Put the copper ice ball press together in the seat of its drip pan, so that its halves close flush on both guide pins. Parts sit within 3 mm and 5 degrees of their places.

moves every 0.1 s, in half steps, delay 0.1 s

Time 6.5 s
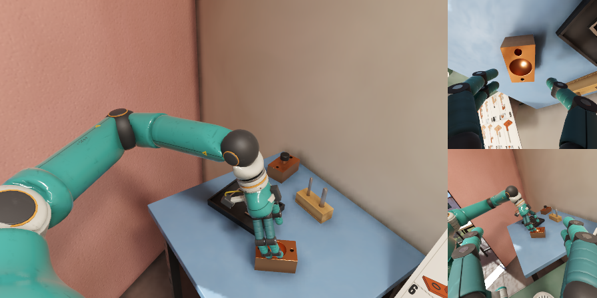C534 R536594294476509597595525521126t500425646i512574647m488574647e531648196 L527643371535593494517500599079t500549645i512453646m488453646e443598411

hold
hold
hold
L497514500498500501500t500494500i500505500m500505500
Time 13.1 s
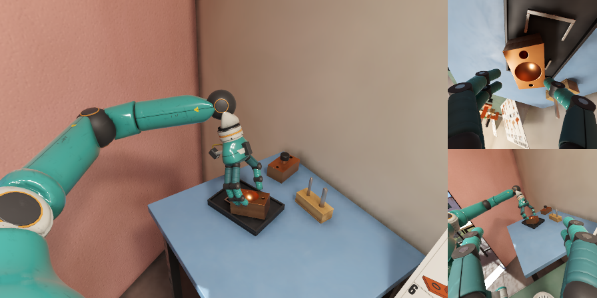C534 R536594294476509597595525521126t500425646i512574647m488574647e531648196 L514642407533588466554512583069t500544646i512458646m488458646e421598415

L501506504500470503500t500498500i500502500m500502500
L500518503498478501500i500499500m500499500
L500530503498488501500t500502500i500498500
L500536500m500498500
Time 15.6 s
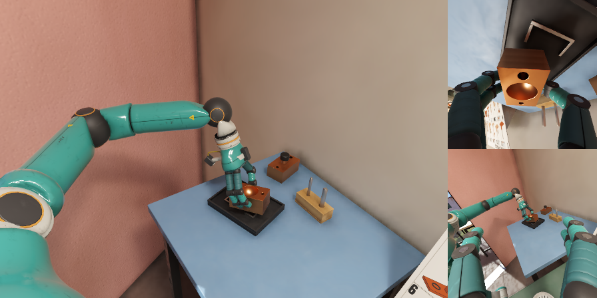C534 R536594294476509597595525521126t500425646i512574647m488574647e531648196 L514645410532591473550508586050t500534645i512467646m488467646e422598415

L491504526514532504500
L494512515510520502500
L500514506507512502500
hold
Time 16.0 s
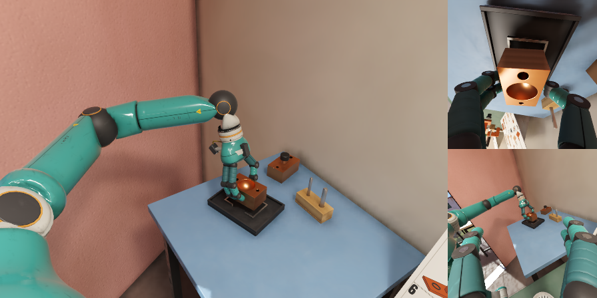C534 R536594294476509597595525521126t500425646i512574647m488574647e531648196 L512647415525594476567501575050t500534645i512467646m488467646e425598415

L500498500500500500500
hold
hold
L500506500
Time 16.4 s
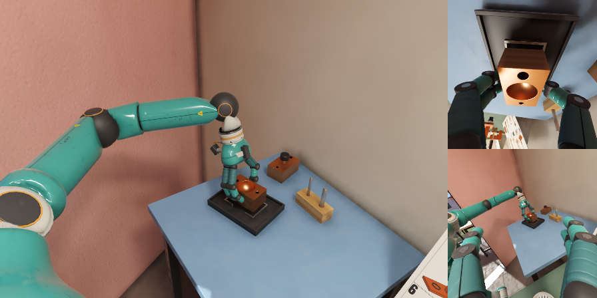C534 R536594294476509597595525521126t500425646i512574647m488574647e531648196 L513647415525594476567501574050t500534645i512467646m488467646e425598415

L500514500
L500514500
L498510501
L498512501
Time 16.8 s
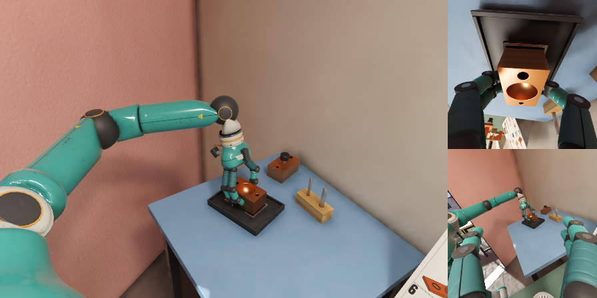C534 R536594294476509597595525521126t500425646i512574647m488574647e531648196 L513650415525594476567501574050t500534645i512467646m488467646e425600415

L500514500
L500508500
hold
hold
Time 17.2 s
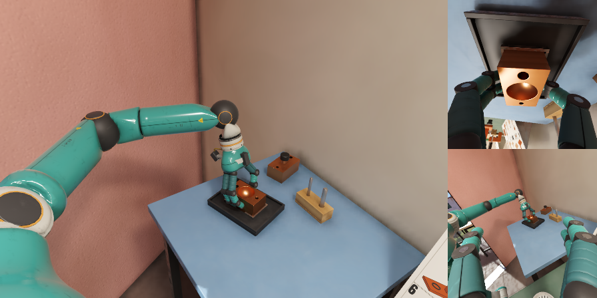C534 R536594294476509597595525521126t500425646i512574647m488574647e531648196 L513653415525594476567501574050t500534645i512467646m488467646e425601415

L500502500t500480495i500516497m500515497
Lt500493499i500505499m500505499
Lt500501500i500499500m500499500
Lt500502500i500498500m500498500
Lt500503500i500497500m500497500
Lt500504500i500496500m500496500
Lt500509500i500491500m500491500
hold
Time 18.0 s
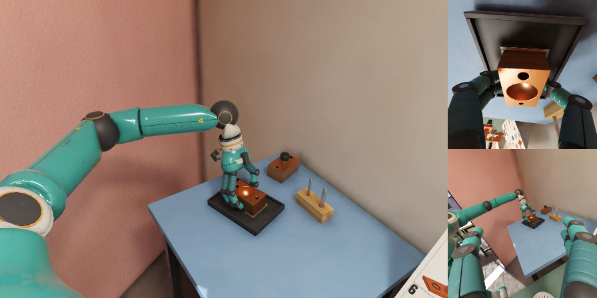C534 R536594294476509597595525521126t500425646i512574647m488574647e531648196 L513653415525594476567501574060t500539645i512462646m488463646e425601415

Lt500505500
hold
hold
hold
L500474500t500491500i500509500m500509500
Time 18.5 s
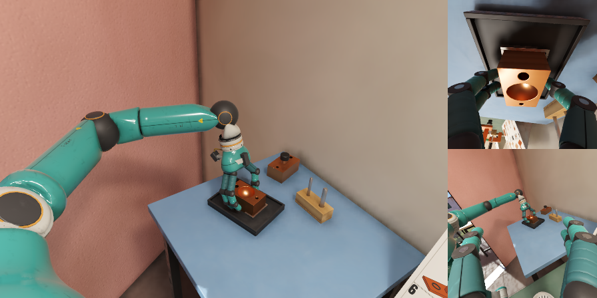C534 R536594294476509597595525521126t500425646i512574647m488574647e531648196 L513653415525594476567501574072t500545645i512456646m488456646e425601415

L502446499500498500500t500488500i500512500m500512500
L516424500502492499500t500488500i500512500m500512500
L535418502505484496500t500488500i500512500m500512500
L561426504506478495500t500495500i500504500m500504500
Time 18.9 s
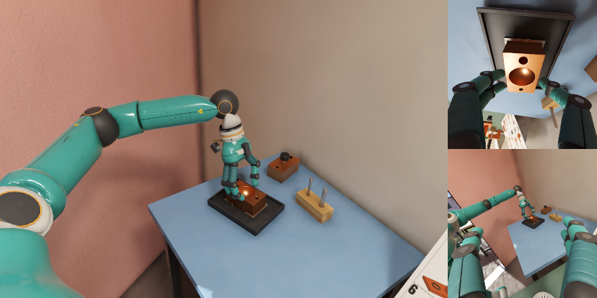C534 R536594294476509597595525521126t500425646i512574647m488574647e531648196 L515641415526594478564500577049t500533645i512467647m488467646e427595415

L582442504508476494500t500493498i500505499m500505499
L597458507508474494500t500497500i500503500m500503500
L601472509509474492500t500496500i500505500m500504500
L604488509508472491500t500498501m500504501
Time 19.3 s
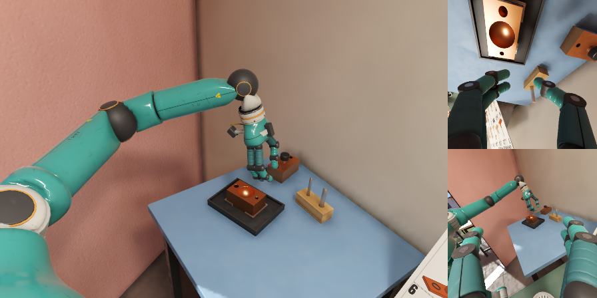C534 R536594294476509597595525521126t500425646i512574647m488574647e531648196 L533629417533594488549493587036t500526645i512473646m488473646e444592411

L601502509507474489500t500494499i500505499m500505499
L579518507506480492500t500484495i500512497m500512497
L551530504505488496500t500497500i500502500m500503500
L525522502503494497500t500505502i500497501m500497501
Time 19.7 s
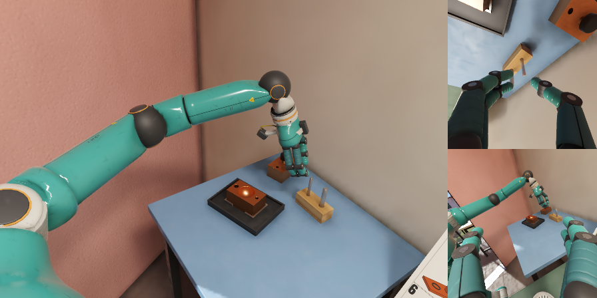C534 R536594294476509597595525521126t500425646i512574647m488574647e531648196 L552631418540592498534487593017t500516643i512482645m488482645e458593405

L510510502
hold
Lt500502500
L498504501t500495500i500503500m500503500
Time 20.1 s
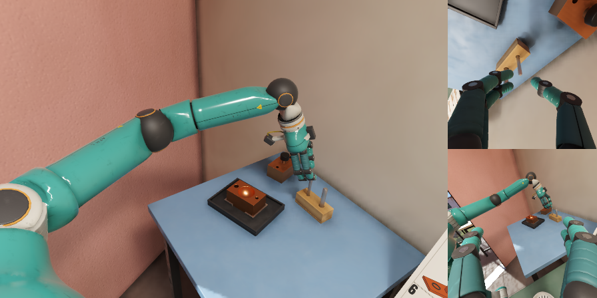C534 R536594294476509597595525521126t500425646i512574647m488574647e531648196 L554633419540592500532486594029t500523646i512477646m488477646e458593404

L500518500i500504500m500504500
L501536502i500504500m500504500
L501546502t500499500i500499500m500499500
L500546500t500494498i500504499m500504499
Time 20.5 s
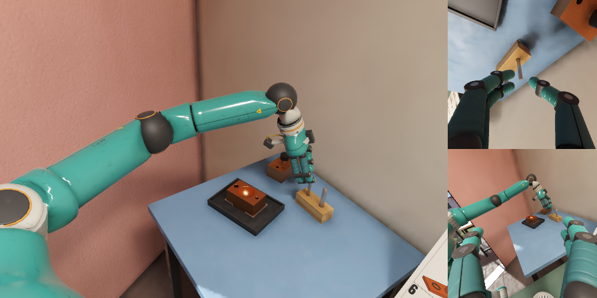C534 R536594294476509597595525521126t500425646i512574647m488574647e531648196 L554638419540591500532486594021t500519646i512481646m488481646e458596404

L502528499t500499500i500503500m500503500
Lt500496498i500503499m500503499
L500500500t500491497i500507498m500506498
Lt500502501i500500501m500500501
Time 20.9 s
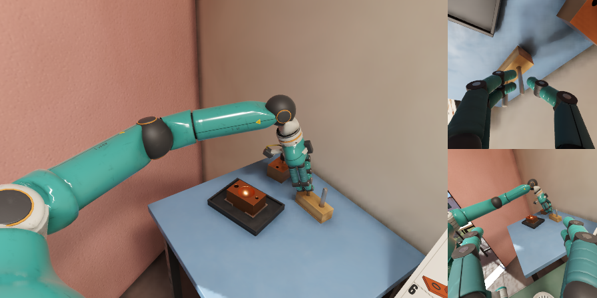C534 R536594294476509597595525521126t500425646i512574647m488574647e531648196 L554643419540591500532486594014t500515644i512483646m488483646e458598404

Lt500501502i500501501m500501501
Lt500500502i500502501m500502501
hold
Lt500496500i500504500m500504500
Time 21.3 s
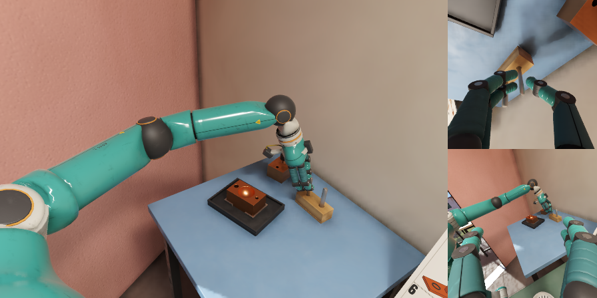C534 R536594294476509597595525521126t500425646i512574647m488574647e531648196 L554643419540591500532486594010t500513645i512486646m488486646e458598404

Lt500495500i500504500m500504500
Li500504500m500504500
Lt500495500i500504500m500504500
Lt500501500i500504500m500499500
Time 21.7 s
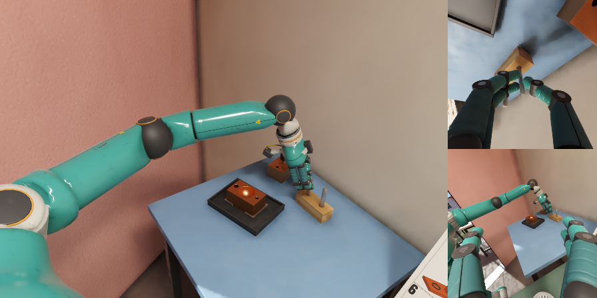C534 R536594294476509597595525521126t500425646i512574647m488574647e531648196 L554643419540591500532486594002t500509646i512491646m488489647e458598404

Lt500501500i500504501
Lt500498499i500499500m500502499
Lt500494498i500501499m500505499
Lt500491497i500503498m500507498
